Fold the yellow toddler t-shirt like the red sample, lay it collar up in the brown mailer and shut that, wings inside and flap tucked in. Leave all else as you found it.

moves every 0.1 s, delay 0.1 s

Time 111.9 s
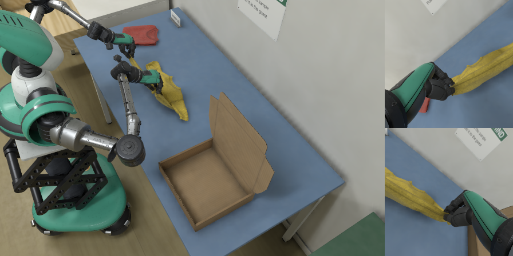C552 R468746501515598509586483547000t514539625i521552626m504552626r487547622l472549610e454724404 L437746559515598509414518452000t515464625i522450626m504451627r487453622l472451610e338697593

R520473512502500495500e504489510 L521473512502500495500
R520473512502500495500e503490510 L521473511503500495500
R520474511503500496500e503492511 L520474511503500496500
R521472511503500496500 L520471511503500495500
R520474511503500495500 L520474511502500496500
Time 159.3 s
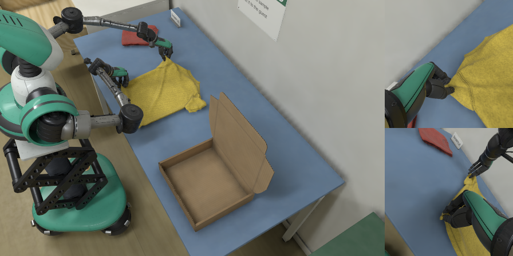C552 R418787547507600497562498578000t514538624i522551626m503551626r487547622l472549610e444746457 L476782594505600495406503467000t514463625i520448626m503448626r488453621l473451609e367720586

R504490494497500496500 L508483488496500498500
R504491493496500496500 L509485486496501498500
R504493492496499496500 L509487485496501498500
R504493492497499496500 L510489485496500497500
R505494491497500496500 L511490484496500497500e506495496
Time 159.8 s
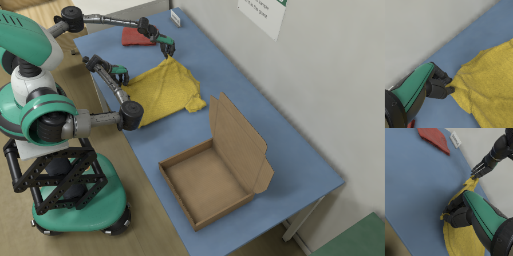C552 R420782544514599491562498578000t515538624i522551626m503551626r487547622l472549610e445743458 L480774587508599488405504468000t515463625i522449626m503448626r488453621l473451609e368718585

R506495491497500497500 L511492482496500498500
R506497490497500497500 L511493482497500498500
R506498490497499496500 L511497481497500498500
R505499490497499496500 L512500481496500497500
R505500490497499496500 L511502481496500497500
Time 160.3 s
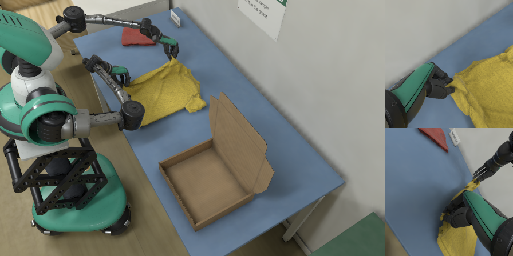C552 R424780539521597486561498579000t514538624i522551626m503551626r487547622l472549610e447740455 L486770577512597481406506467000t515463625i522449626m503448626r488453621l473451609e373717582

R505502490497500496500 L511503482496500498500
R506502490497500496500e504495498 L511503482496500498500
R506503491497500496500e504495498 L511506482496500497500
R505504491496499496500 L511509483496501497500
R504505492496499495500 L510511484496501497500
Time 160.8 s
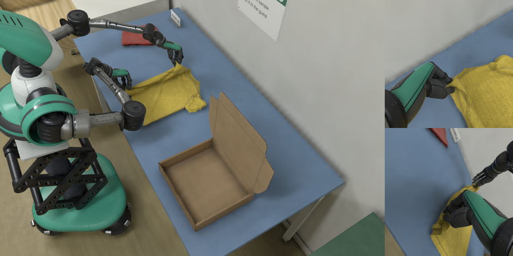C552 R427780534527595482561498579000t514538624i522551626m503551626r487547622l472549610e449739454 L491772568516595475406507467000t515463625i522449626m503448626r488453621l473451609e376720580

R504507493497500495500 L508514485496500497500
R504509494497500495500 L506517488495500497500e504509495
R503510495496500495500 L506518490495500497500
R501510496496499496500 L504518494496500497500
R500509497497499496500 L503516496496500498500
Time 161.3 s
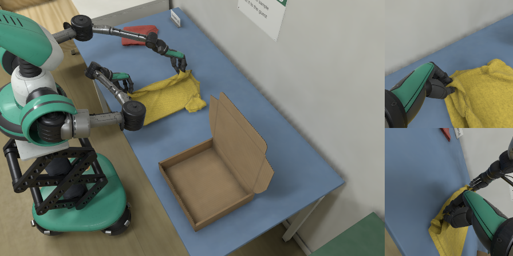C552 R429785530536590475560498580000t514538624i522551626m503551626r487547622l472549610e448739454 L496780561521592467406509467000t515463625i522449626m503448626r488453621l473451609e379726576

R500507498 L501513497497500498500
R500505499499500498500 L501509498498500499500
L500505499
R499501500
hold
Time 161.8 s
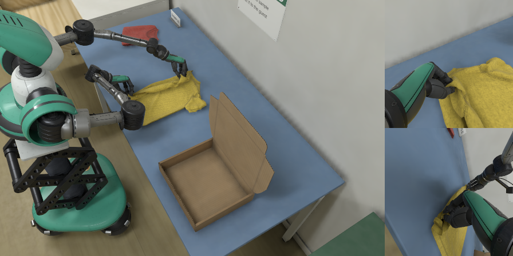C552 R429787529539588473559498581000t514538624i522551626m503551626r487547622l472549610e448739455 L497785560522590463406510467000t515463625i522449626m503448626r488453621l473451609e380729575

hold
R500497500501500501500 L499495501501500500500
R499495501502500503500 L498490503503500501500
R499492502503500504500 L496485505505500502500
R498490503504500505500 L495482506506500503500
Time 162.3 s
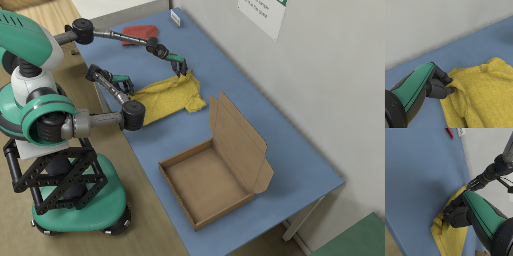C552 R429786530536590475559498580000t514538624i522551626m503551626r487547622l472549610e448739454 L496783561522591465406510467000t515463625i522449626m503448626r488453621l473451609e379728576

R497488504505501507500 L493481509508500503500
R497489505505501508500 L492481511509500504500
R496490507506501508500 L490484514509500504500
R495492509506500507500 L489486516508499504500e495484505
R494493510505500507500 L488490519507499504500e494486506
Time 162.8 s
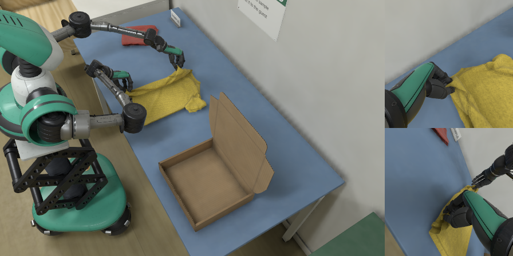C552 R427781533525595483560498580000t514538624i522551626m503551626r487547622l472549610e449740452 L492774567516596479406509468000t515463625i522449626m503448626r488453621l473451609e378721578

R494495510504501506500 L488491519506500504500
R494497510504501506500e499502502 L487495519505500504500
R494497511505501506500 L488494520505500504500
R494497511505500506500 L488497520506500504500
R493499510504500505500 L487500520505500504500
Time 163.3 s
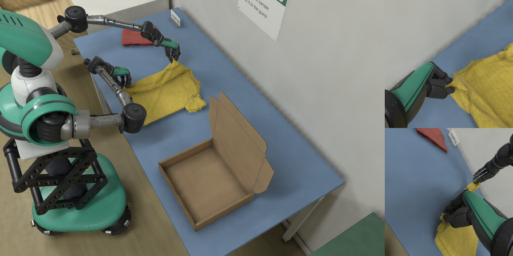C552 R424779539514599491561498579000t514538624i522551626m503551626r487547622l472549610e448741452 L486771577510599489405506468000t515463625i522449626m503448626r488453621l473451609e374716581

R494501510504501505500 L488503519505500503500
R494504510504501505500 L488507519504500503500
R494507510504501504500 L489511519504500503500
R494507509504501504500 L489513518503500503500
R494509508504500505500 L490514516503499503500
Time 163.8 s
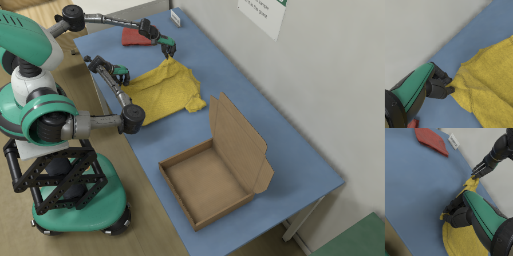C552 R420782545506600498563498578000t514538624i522551626m503551626r487547622l472549610e446745454 L479775588504600497405503468000t515463625i522449626m503448626r488453621l473451609e370716584

R495509508503500504500 L490515515503499502500
R495510507502500503500 L491517514503500501500e496504503
R494511507 L492519513e496503502
R496512505 L493518511e497506502
R497510504 L495516508e498507501
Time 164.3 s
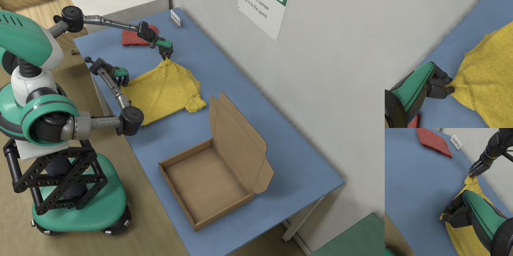C552 R418787548501600501563499578000t514538624i522551626m503551626r487547622l472549610e444748455 L475784595502600501405502468000t515463625i522449626m503448626r488453621l473451609e368718585

R497508503 L496513505
R498505502 L498509503
hold
hold
hold
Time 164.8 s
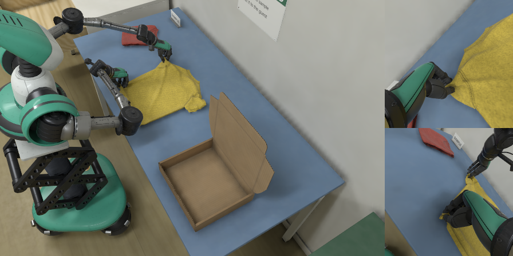C552 R417790549501600501563498578000t514538624i522551626m503551626r487547622l472549610e443749455 L474788597502600501405502468000t515463625i522449626m503448626r488453621l473451609e367721586

hold
R500500500
R499500501 L499500501
R497500501 L497500503500499500500 B500500497
R495500502500499500500 L493500505 B501500495
R493500504 L490499507500498500500 B502499492
R492500506500498500500 L488499510 B502499490
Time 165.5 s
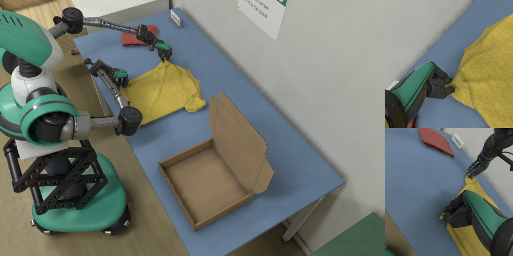C552 R417790549501600501563498578000t514538624i522551626m503551626r487547622l472549610e443749455 L473788597502600501405502468000t515463625i522449626m503448626r488453621l473451609e367720586

R490500506500497500500 L486500511500497501500 B502499486
R488499506500496500500e497497509 L482500513500497501500 B503499484
R485499508500496500500e496497511 L479500515500496500500 B504498482
R484500509500496500500e494498512 L478500517500496500500 B504498481
R483500510500496500500 L477500518500496500500 B504498479
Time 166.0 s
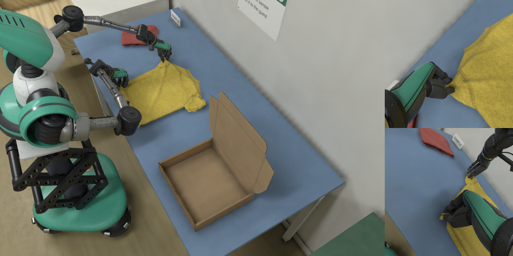C552 R417790549501600501563499578000t514538624i522551626m503551626r487547622l472549610e442748455 L474788597502600501405502467000t515463625i522449626m503448626r488453621l473451609e367720590

R482499510501496500500 L474499519500496500500 B504498478
R481499511501495500500 L472500520500495500500 B504498476
R481500511500495500500 L472499521500495500500 B504498476
R480500511500495500500 L473499521499495500500e475494508 B505497475
R479500511500495500500 L472500522499495501500e475496508 B505497475
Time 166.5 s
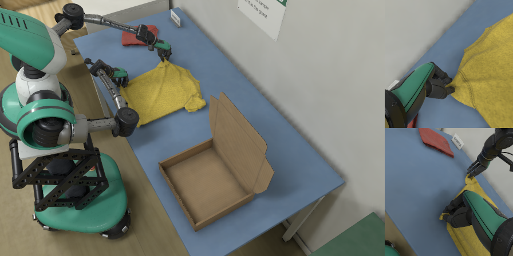C552 R417790550501600501563498578000t514538624i522551626m503551626r487547622l472549610e439749454 L473788598502600501406503467000t515463625i522449626m503448626r488453621l473451609e367718593

R480499511500495500500 L472499520500495501500e475498507 B505498475
R481500511500495500500 L472501521500495501500e474500507 B504498475
R481498512501495500500 L473498521500496500500 B504498476
R482501510501496500500 L474501519500496500500 B504498477
R483498509501496500500 L477498517500496500500 B504498479
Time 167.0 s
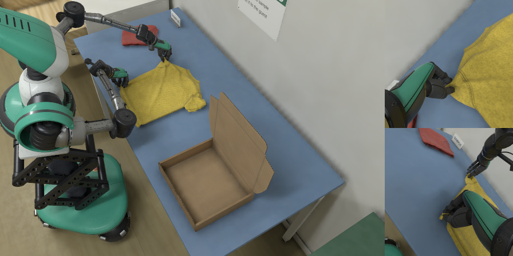C552 R417790550501600502563498578000t514538624i522551626m503551626r487547622l472549610e437749452 L474788597502600501405502468000t515463625i522449626m503448626r488453621l473451609e368718595

R484500509500496500500 L478500516500496500500 B504498480
R486500508500496500500 L479500515500496501500 B503498482
R487500507500497500500e495496509 L482500514500497500500 B503499484
R489499506500498500500 L485500512500497500500 B502499487
R491499505500498500500 L488500509 B502499489
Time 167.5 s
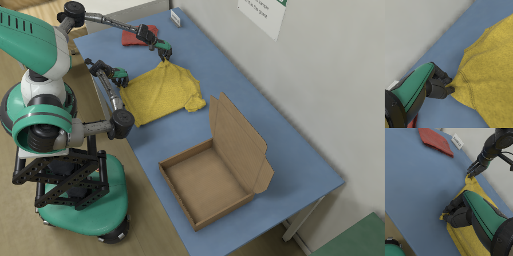C552 R417790549501600501563498578000t514538624i522551626m503551626r487547622l472549610e435749451 L474788597502600501405502468000t515463625i522449626m503448626r488453621l473451609e368718596

R493500504 L490500507500498501500 B502499491
R496499502500499500500 L494499505 B502499494
L497499502
L499500501
R499499500
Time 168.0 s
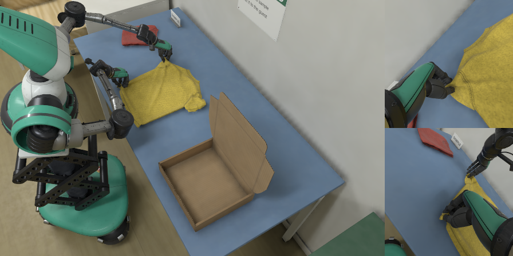C552 R417790549501600501563498578000t514538624i522551626m503551626r487547622l472549610e434748451 L474788597501600501405502468000t515463625i522449626m503448626r488453621l473451609e368718596

hold
hold
R500500500
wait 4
Rt502515495i498491497m501497498r500502500l500502500 Lt501482493i498509496m501504497r500497501l499498501
Rt501502498i499503499m501506499r500507500l498511501 Lt501495497i499495500m501494499r499489501l498492501
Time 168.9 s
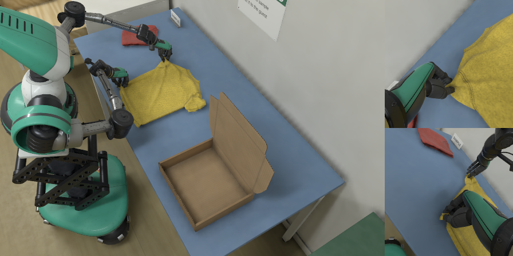C552 R417790549501600501563498578000t514538624i522551626m503551626r487547622l472549610e434748451 L474788597501600501405502468000t515463625i522449626m503448626r488453621l473451609e368718596

R500499500t501490500i499514501m501511500r499517500l498518501 Lt500509499i499486500m500486500r500484501l499482501
Rt501485500i499516500m501515500r499519500l500521500 Lt500514500i499484500m500488500r500482500l500478500
Rt501484501i499517500m500515500r501514500l502513499 Lt499516500i499485499m500487500r501488499l501485499
Rt500492500i500508499m500509500r501508500 Lt500508500i500493499m500493500r500492499l501494499
Rt500498500i500503499 Ll501499499
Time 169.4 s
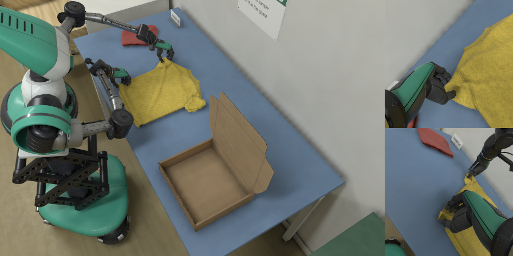C552 R417790549501600501563498578031t515524624i521570626m504569625r487568622l472571610e434748451 L474788597501600501405502468030t515476624i521431625m504431625r488432621l472429609e368718596

Lm500499500
hold
Rm500499500
L500499500
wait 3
R500499500
L500499500
hold
hold
R500498499r500499500 L499498499t500501500i500499500m500499500r500499500l500499500
R499493499500499500500t500502500i500499500m500499500r500496500l500496500 L499493499500501500500
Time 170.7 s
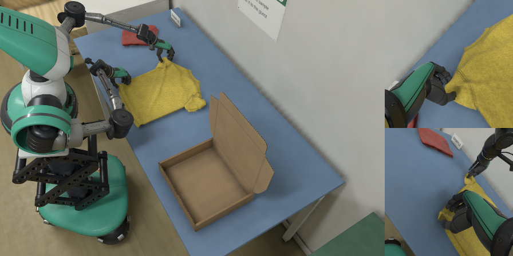C552 R417789549501600501563498578030t515524624i521570625m504569625r487569622l472571610e434748451 L474788597501600501405502468031t515476624i521430625m504430625r487430621l473428609e368718596

R500487499500497500500t500508498i500497499m500498499r500495500l500495500 L499486499500503500500
R500480499500494500500t500502500i500499500m500499500r500498500l500498500 L499479499500506500500
R500478498500491500500t500499500r500503500l500503500 L499476498500509500500
R500482498500487500500 L500480498500513499500
R500490498500485500500m500501500e512487491 L500487498500517499500
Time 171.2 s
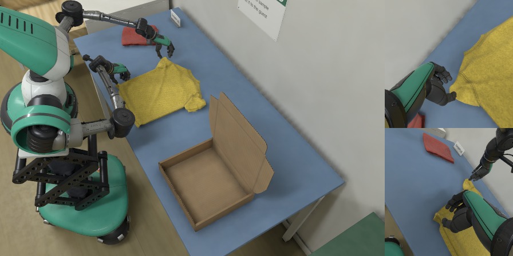C552 R417781549501600501555498584026t515527624i521569625m504568625r487568622l472570610e436745450 L474779596502600501403502477032t515477624i521430625m504430625r487429621l473427609e366717596

R500495498500483500500e514482490 L500493499500518500500
R501496498500483500500e512485490 L500495498499518500500
R501496498500483501500e508493490 L500495498499518500500
R501497498500484501500e505497490 L499496498500518500500
R500498498500483501500 L499498498500518500500
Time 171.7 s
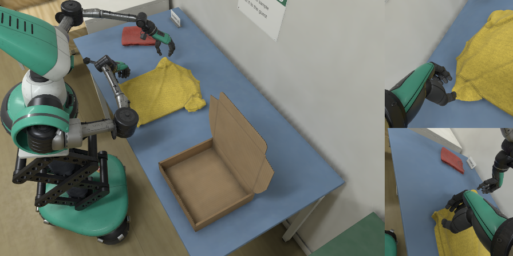C552 R417778548501600502526498597028t515525624i521569625m504569625r487569622l472571610e442739445 L474776595502600500401502511032t515477624i521430625m504430625r487429621l473427609e366717596

R501499498500483500500 L500499499500518500500
R501501498500483500500 L500500499500519500500
R501501498500483500500e506492495 L500500499500519500500
R501502498500482500500e507486495 L500501499500518500500
R501502498500482500500 L500501498500518500500
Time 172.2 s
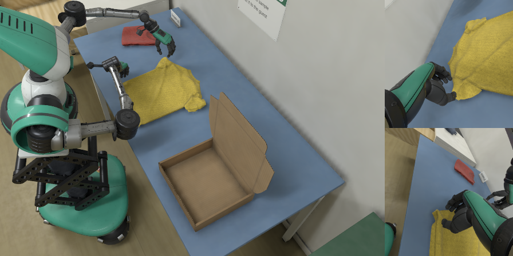C552 R418779547500600502498498600028t515525624i521569625m504569625r487569622l472571610e443738442 L473776595502600499408502540032t515477624i521430625m504430625r487429621l473427609e369717595

R500502498500482501500 L500501499500518500500
R500504498500482501500 L500502499499518500500
R500505499500484500500 L500503499500516500500
R500505499500486500500 L500503499500514500500
R500503499500489500500 L500503499500511500500
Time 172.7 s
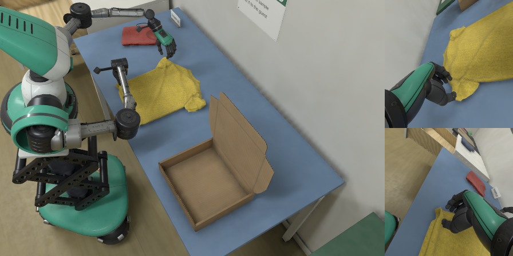C552 R418781546500600501466499594028t515525624i521569625m504569625r487569622l472571610e444737442 L474777594501600499426502567032t515477624i521430625m504430625r487429621l473427609e377719594

R500502499500492500500 L500502499500507500500
R500501499500496500500 L500500499500504500500
hold
R500500500
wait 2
L500500500
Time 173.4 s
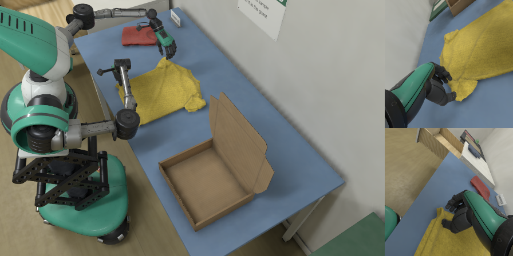C552 R418782546499600501460498591028t515525624i521569625m504569625r487569622l472571610e443738442 L474778594501600499431502572032t515477624i521430625m504430625r487429621l473427609e379720593

hold
R500500499 L500500500
hold
L500500500
R500500500
hold
R501501501 L500502500
R502503502500499500500 L499505501500501500500
R503506503500498500500 L499510501500502500500e503499499
R504509503500497500500e499501503 L499513501500503500500
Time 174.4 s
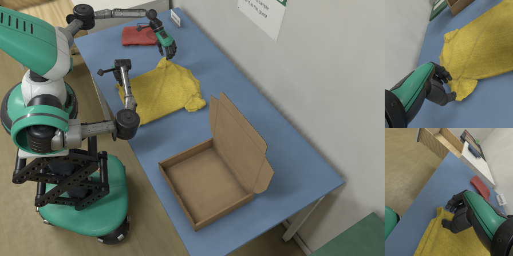C552 R418782547499600501459498591028t515525624i521569625m504569625r487569622l472571610e443738443 L474779594501600499431502572032t515477624i521430625m504430625r487429621l473427609e380720593

R504511502 L500515500
R503511502 L499516500500501500500
R501511501 L499514500
R500509501 L499511500
R500506500 L500506500
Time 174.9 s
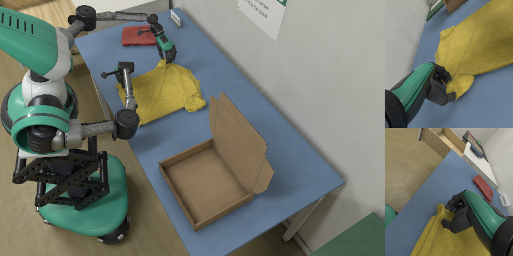C552 R420788548499600501457499590028t515525624i521569625m504569625r487569622l472571610e442740444 L473787595501600499433502574032t515477624i521430625m504430625r487429621l473427609e382722592

hold
hold
L500500499
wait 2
R500500500
R500502500 L500501500
R499503500 L499503500
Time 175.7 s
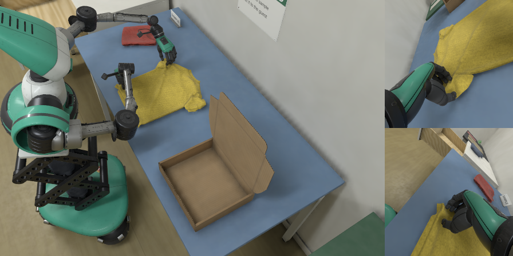C552 R420789548499600501457498590028t515525624i521569625m504569625r487569622l472571610e442741444 L473788595501600499433502574032t515477624i521430625m504430625r487429621l473427609e382722592

R499504500 L500504500
R500504500 L500504500
R500504500 L500503500
R500504500 L500503500
L500504500
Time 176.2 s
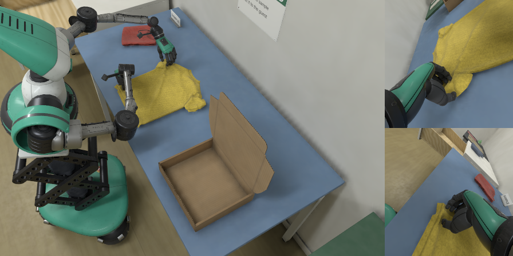C552 R420791548499600501457498590028t515526624i521569625m504569625r487569622l472571610e442741444 L473790595501600499433502574032t515477624i521430625m504430625r487429621l473427609e382723592

Rt500502500i500499500m500499500r500495500l500495500 L500505500
Rt501507499i500496500m500498500
Rt501512498i500494499m500497499 Li500500501
Rm500497499r500497500l500498500 Lt500499500
Rt500505499r500497500l500498500
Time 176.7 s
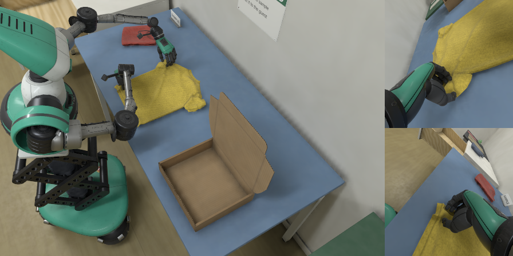C552 R420791548500600501457499590018t515533623i521564625m504566625r487564622l472566610e442742444 L473791594501600499433502574032t515477624i521430625m504430625r487429621l473427609e382723592

Rt500499500m500499500l500497500 Li500501500l500501500
R501503500t500501500i500499500m500499500 Lt500495500i500506500m500505500r500504500l500505500
Ri500498500m500499500r500499500
R501504500t500502500m500499500 Li500506500r500504500l500505500
Rt500502500m500498500r500499500l500499500 Lt500496500i500507499m500505500r500504500l500505500
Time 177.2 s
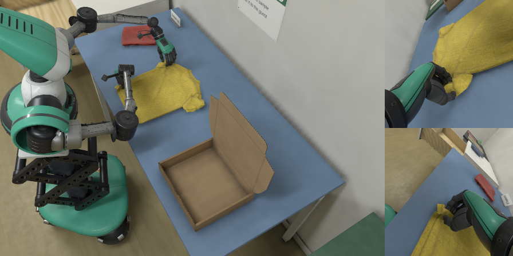C552 R420791548499600502457498590012t516536622i521562624m504564624r487562622l472563610e442742444 L473791594501600499433502574024t515473624i521435626m504434625r487433621l473432609e383723592

Rt500502500i500498500r500498500 L499505501t500496500i500507499r500504500l500505500
Rt500502500l500498500 Lt500496500i500506500m500504500r500504500l500505500
Rt500502500 Lt500496500i500505500m500504500r500504500l500505500
Ri500498500m500499501r500499500 Lt500496500i500505500m500504500r500504500l500505500
Rt500502500l501499500 Lt500495500i500506499m500504500r500504500l500505500
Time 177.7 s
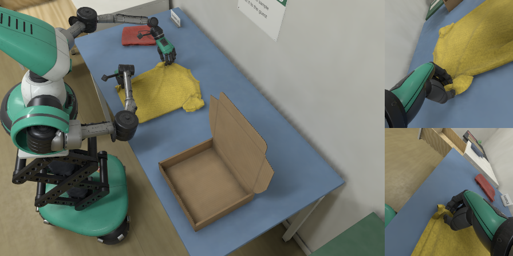C552 R420791548499600502457498590009t516538622i521561624m504563624r487560622l472562610e441742444 L473791594502600499433502574015t515470624i521442626m504439625r487438621l473438609e382723592

Rm500498501r500499500 Lt500495500i500506500m500504501r500504500l500505500
Rt500503500i500498500m500498500r500498500l500498500 Lt500494500i500506500m500504501r500504500l500505500
Rm500498500 Lt500494500i499506499m500505500r500504500l500505500
Ri500497499r500498500l500498500 L499505501i499507498m500506499r500504500l500505500
Rt500503499i500497499m500498500r500498500l500498500 Lt500497499m500507499r500504500l500505500
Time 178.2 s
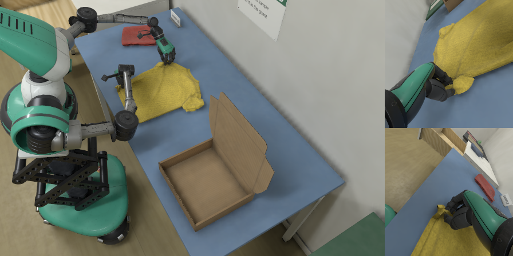C552 R420791548499600502457498590005t516540622i521559625m504560624r487558622l472560610e441742444 L473790594502600499433502574007t515467625i522447626m504444626r487444621l472446609e382723592

Ri500497499m500498500 Lr500505500
Li500503499m500506499r500505500
L499505501t501491498i500504499m500501499r500505500
Lt501486497i499506498m501502499r500504500
Lt502483495i499508497m501502498
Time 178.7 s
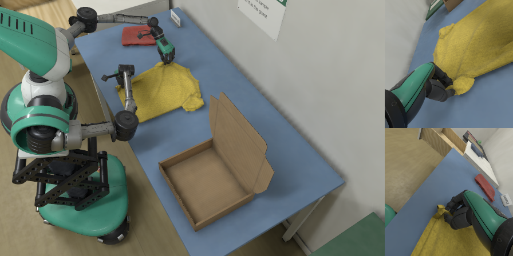C552 R420791548499600502457498590003t515540622i521558624m504558624r487556622l472558610e441742444 L473790594502600499433502574004t514468625i521449626m503449626r487451622l472451609e382723592

Rr500499500
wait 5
R501505500
hold
R501504499
L500505501
hold
hold
hold
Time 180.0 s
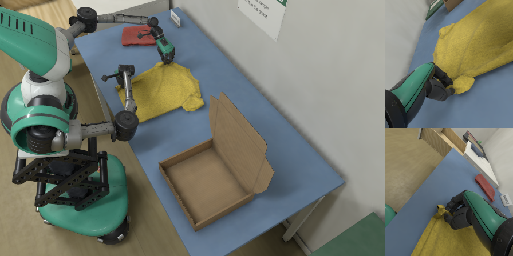C552 R420791548499600502457498590002t515541622i521558624m504558624r487555622l472558610e442742444 L473791594502600499433502574002t515465625i521449626m504448625r487453621l472451609e383723592

R501505500
hold
R501504500
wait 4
R501503499501499501500t501504499i500496499m500499500 L500501500501500501500t502484495i499509496m500504498
R501501499503499502500t501509497i499494498m500498499 L500497499502500502500t502479493i499512495m500506497
R502498498504500503500 L501491498504501502500m500506498
R502495497505500504500t501509497m500497499l500499500 L502484497505501503500t502479493
R501492496507500504500i500494498 L503480494506501504500
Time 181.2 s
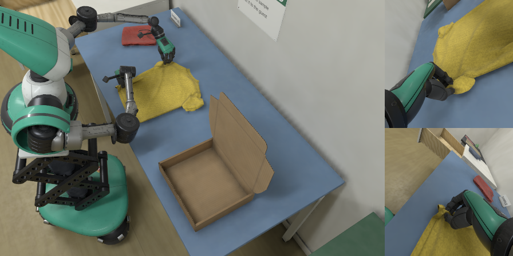C552 R420791548497600506456493590001t515542622i520557624m504558624r487555622l472558610e442743442 L474788594499600503434498575001t515464625i523449626m503448626r487453621l472451609e382722592

R501491496508500505500 L504479491507501504500
R502492495508500505500t501509497r500499500 L506480489507501504500m501506497
R504493495508500505500i500493498 L507481488507500504500
R504493494508500505500m500497499l500499500 L509484486506500504500
R504495493508500505500 L509486484506501504500
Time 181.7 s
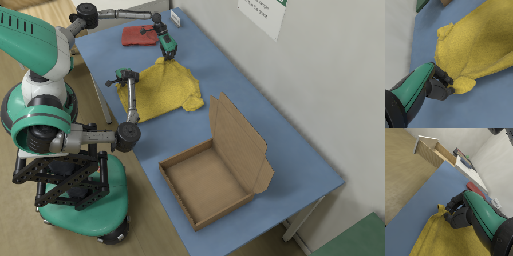C552 R421787546489597520457477588000t515542622i521558625m504558624r487554622l472557610e443748434 L476778590493599514435484574001t515464625i523449626m504448626r487453621l472451609e385718591

R504496493508500505500t501509497 L510488482507501504500e514490494
R504496493508500505500m500496499r500499500 L510490481507501504500e514490493
R504496492507500505500 L511492481507501504500e516490491
R505497492507500504500t501510496i499492498 L512493480506501504500
R504499492508500504500l500499500 L512496480506500503500
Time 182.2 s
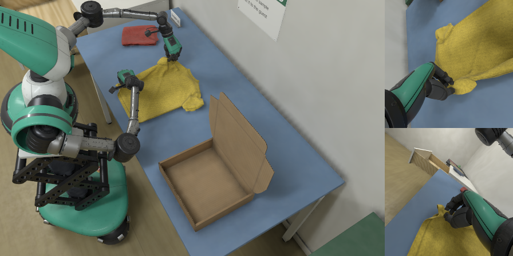C552 R423784542481592534460461583000t516542622i521558625m504557625r487553622l472556610e441754424 L482772580486595526438471572001t515464625i523449626m504448626r487453621l472451609e394712587

R504501492508500505500r500499500 L511500480507500503500
R505501492508500505500t501511496i499491497m501496499 L512502480507501504500
R505501492508500505500l501499500 L512503479507501504500
R506502491508500505500 L512506480507501504500
R505503492508500505500r500499500 L511507480507501504500
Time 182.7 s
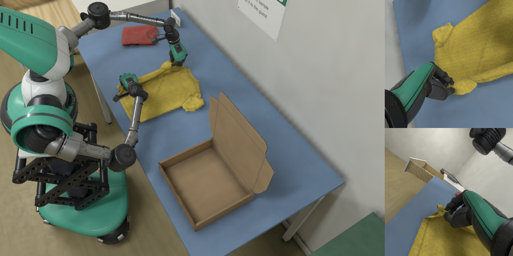C552 R425784539474584547464446576000t515542622i521557625m504557625r487552622l473554610e436762417 L488773570480590538441458569001t515464625i523449626m504448626r487453621l472451609e403711580

R504504493508500505500m500495498l500499500 L510510482507501504500
R503504494508500505500 L509513483507500504500
R503505494508500504500 L508516486506500504500e518502482
R503506495506500503500t501512496 L507518488505501503500e515503484
R502506496504500502500 L505518491
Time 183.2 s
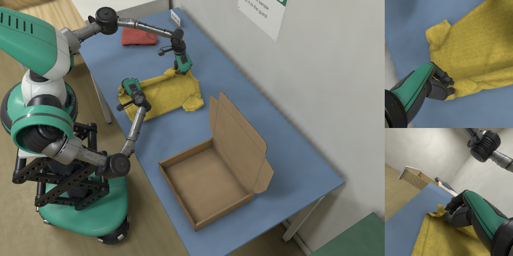C552 R427786536468576557468435569000t515542622i521557625m504556625r487551622l472553610e430769414 L492779563474585547444447564001t515464625i523449626m504448626r487453621l472451609e412712573

R501506498502500502500i500490497 L503517494502501501500
R500505499 L502512497
R500503500501500501500m500495498r500499500l500499500 L501508498
Rt501512495i499489496 L500505499
hold
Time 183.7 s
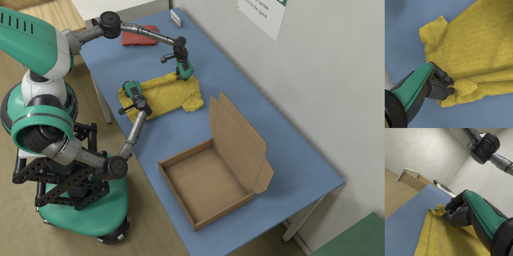C552 R427789535466573560470432566000t516543623i521557626m504556625r487551622l472553610e427772413 L493786561473583549445445563001t515464625i523449626m504448626r487453621l472451609e415715569

Rm500495498
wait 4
L499499501
L498498502
L498497504
L497497504
